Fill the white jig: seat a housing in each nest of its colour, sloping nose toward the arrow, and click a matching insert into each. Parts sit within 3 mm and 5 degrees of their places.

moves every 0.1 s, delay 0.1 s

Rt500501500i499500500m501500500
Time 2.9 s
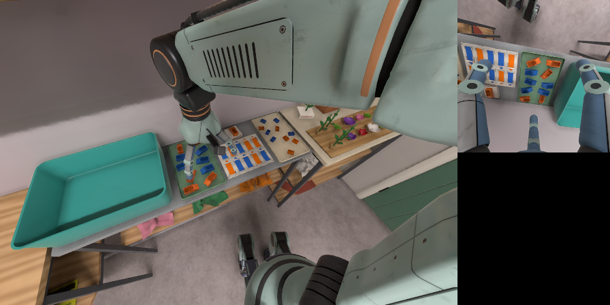C556 R483592311499600500400499492142t500418647i571541647m429541647e546509255

R500499500t500512500i490494500m510494500
R500498500
R500498500500502500500t500510499i491495499m509495499
R500498501500504500500t500507499i491495499m509495499
R500498501500507500500t500506500i490495500m510495500
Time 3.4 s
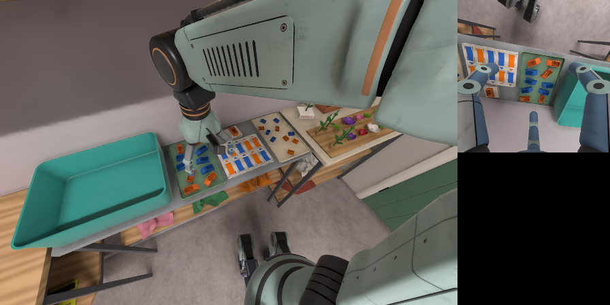C556 R483591311499600500400499495122t500431647i560534647m441534647e547509255

R500499502500509500500t500506500i490494500m510494500
R500500502500511500500t500506500i489494500m511494500
R500501502500513500500t500507500i490494500m510494500
R500502502500515500500t500508500i490494500m510494500
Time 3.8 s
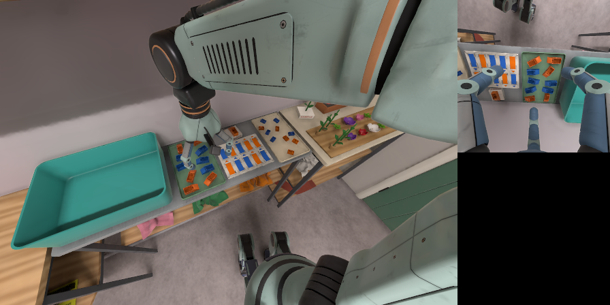C556 R483591311499600500400499509097t500439646i547527647m453527647e546509255

R500503503500518500500t500508500i490494500m510494500
R500504503500519500500t500509500i490494500m510494500
R500505503500520500500t500509500i490494500m510494500
R500506503500520500500t500511500i490494500m510494500
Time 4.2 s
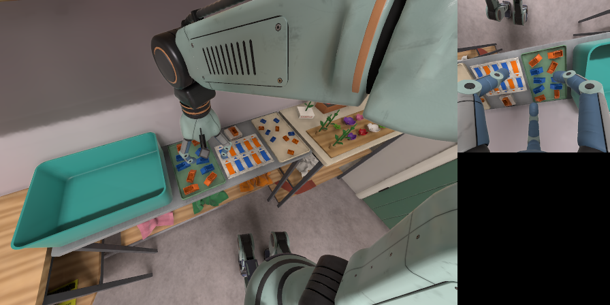C556 R483592313499600500405499532076t500448646i537521647m463521647e546509256

R499507503500519500500t500512500i491495500m509495500
R499509503501519500500t500512500i496497500m504497500
R500511504501519500500t500512500i497498500m503498500
R500512503500518500500t500502500i495497499m505497499
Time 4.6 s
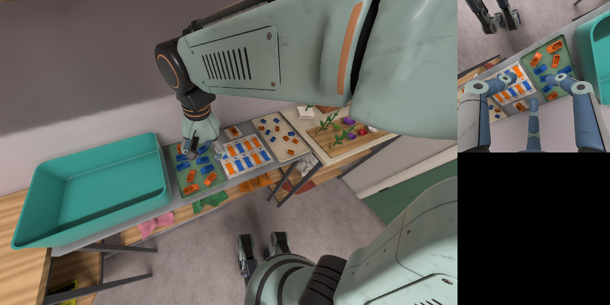C556 R483596314499600500421499561049t500464647i527515647m473515647e544510258

R500513503500518500500t500510497i483491494m517491494
R500515502500516500500t500504499i495497498m505497498
R500517502500514500500t500514496i487493494m513493494
R500519502500513500500t500500502i509505503m491505503
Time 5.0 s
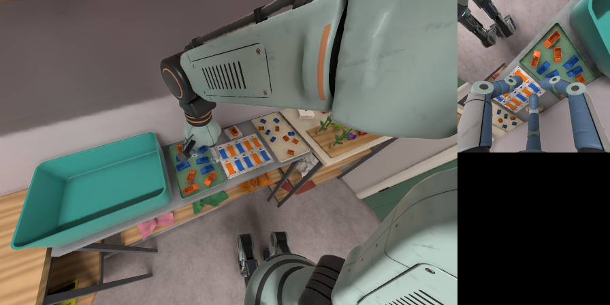C556 R483601315500600500437500578028t500472645i516509643m484509643e543510259

R500521502500511500500
R500522502500509500500
R500523501500508500500
R500523500501506500500t500499500
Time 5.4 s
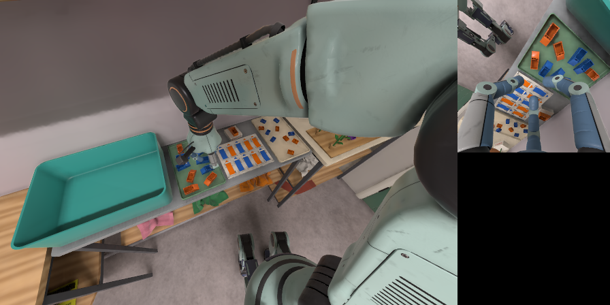C556 R483611316500600500453500588039t500472647i524514646m476514646e539512263

R500523500501504500500
R500523500500503500500
R500522501
R500521500500501500500
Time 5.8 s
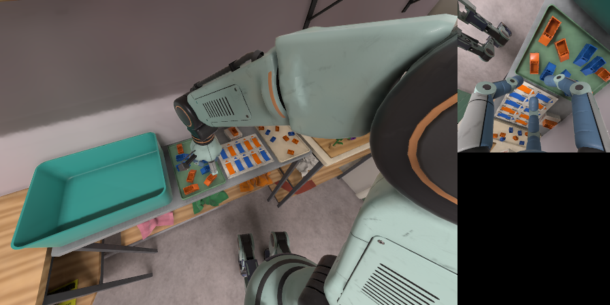C556 R483620316500600500458500591041t500472647i525514646m475514646e537514265

R500519500
R500517500
R500516500
R500513500
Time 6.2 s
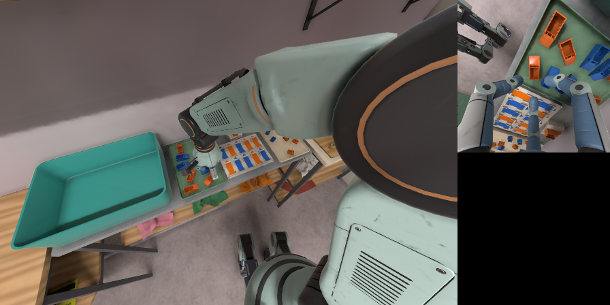C556 R483629316500600500459500591041t500472647i525514646m475514646e534516269

R500511500
R500509500
R500507500
R500505500
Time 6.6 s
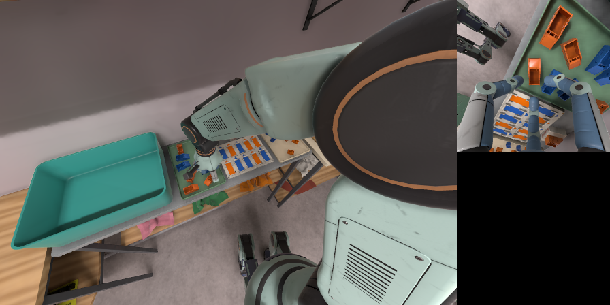C556 R483634316500600500459500591041t500472647i525514646m475514646e532517271

R500503500
R500502500
hold
hold
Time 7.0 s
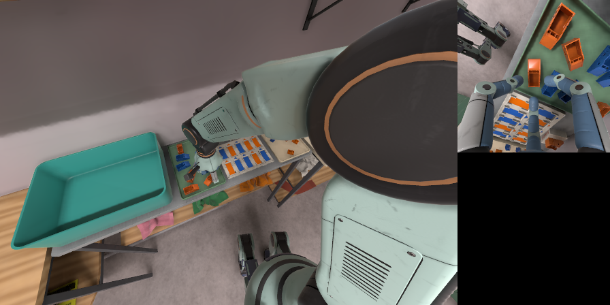C556 R483636317500600500459500591041t500472647i525514646m475514646e532518271

hold
hold
R500505500500501501500
R500510500
R500514500500500501500
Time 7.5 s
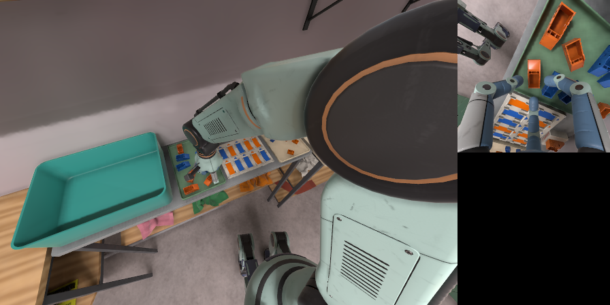C556 R483637317499600500460500592041t500472647i525514646m475514646e531518272

R500514500t500503500i497498500m503498500
R500510500t500504499i496498499m504498499
R500506500t500503500i497498500m503498500
Rt500503499i497498499m503498499
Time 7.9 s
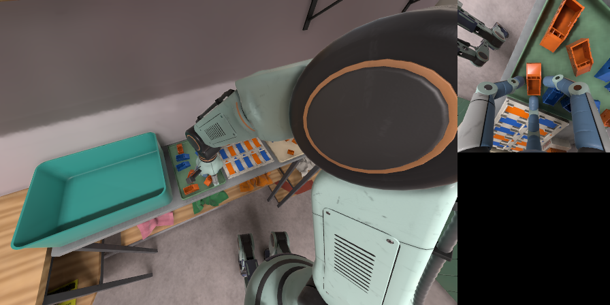C556 R483642317499600500459499591035t500474646i522513646m478513646e530519274

R501501500t500499500i501501500m499501500
Rt500503499i497498499m503498499
R500500500t500503501i498499501m502499501
hold
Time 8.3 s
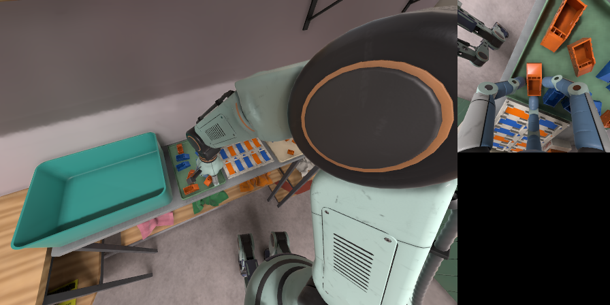C556 R483643317499600500460499591031t500476646i521512646m479512646e529520274

Rt500503501i498499501m502499501
Rt500500499i496498500m504498500
Rt500502499i499499499m501499499
Rt500505498i495497497m505497497
hold
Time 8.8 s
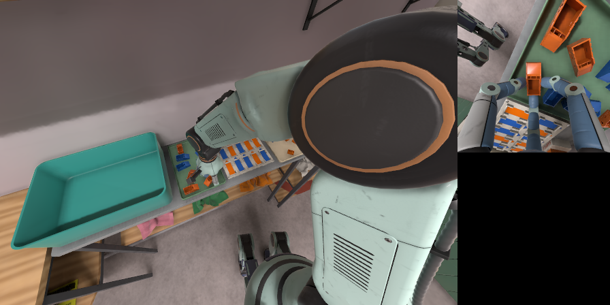C556 R483642317499600500460499591027t500479646i519511646m481511646e529520274

Ri495497498
hold
hold
R500495500
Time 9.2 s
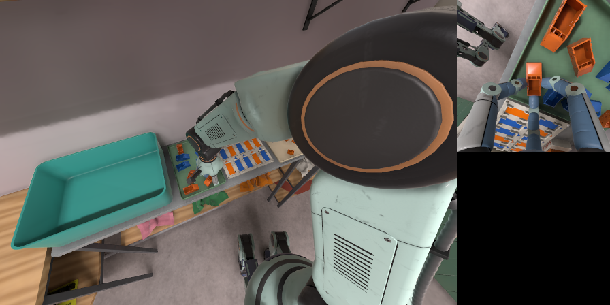C556 R483643317499600500460499591026t500479646i519511646m482511646e529520274

R502490502500502500500
R509487507500510500500
R517487514500520500500
R526490521500531500500
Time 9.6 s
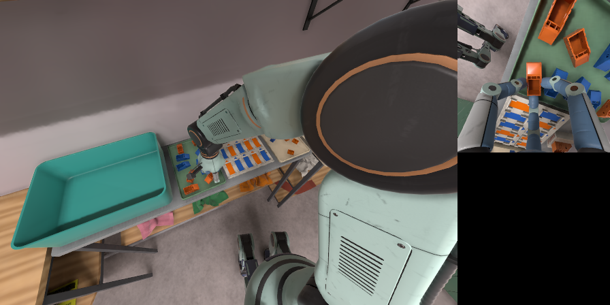C556 R485638319499600500469499595026t500479646i519511646m482511646e531518273

R533494527500539500500
R536497529500542500500
R538498530500544500500
R538499530500545500500
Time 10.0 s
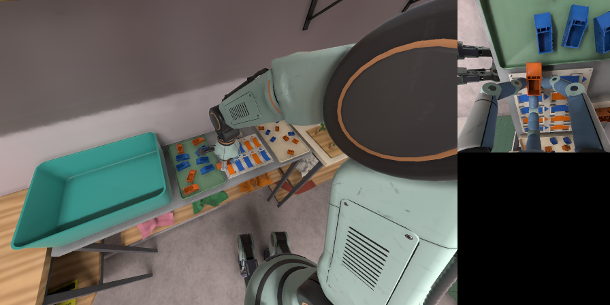C556 R499636330498600500526500596026t500479646i519511646m482511646e537518274

R538499530500546499500
R539500530500546499500
R538500530501545499500
R536501529501543500500
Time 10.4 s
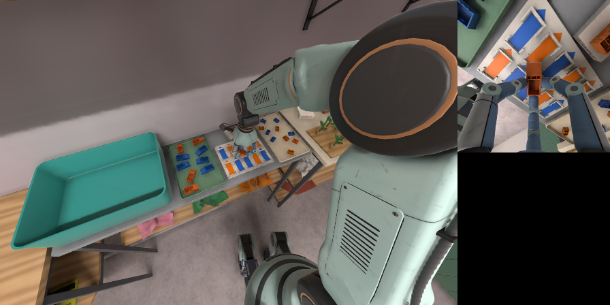C556 R516636344499600500582501557026t500479646i519511646m482511646e541520279

R535501528501541500500
R531502524500536499500
R524503519500529499500
R516504512501519500500
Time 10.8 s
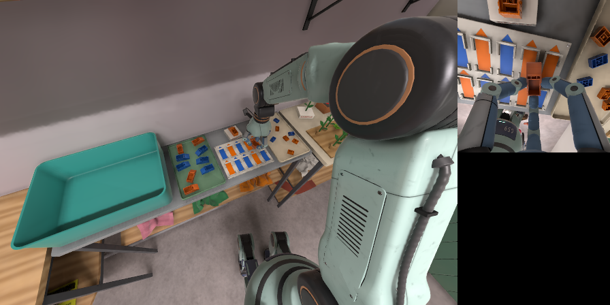C556 R531636356499600500600501499026t500479646i519511646m482511646e546524287

R509504506501510500500
hold
R500501501500501499500
hold
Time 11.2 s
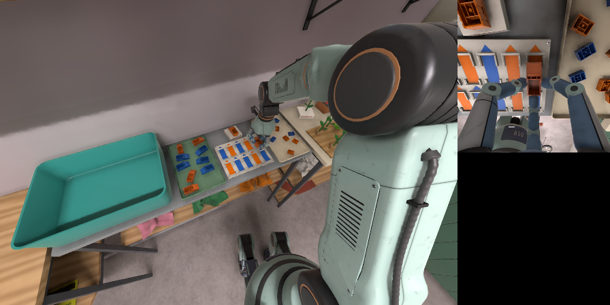C556 R533637358499600501599501489026t500479646i519511646m482511646e546525288

hold
R500500500
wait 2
R500503504501500501500
R499506507
R500507505
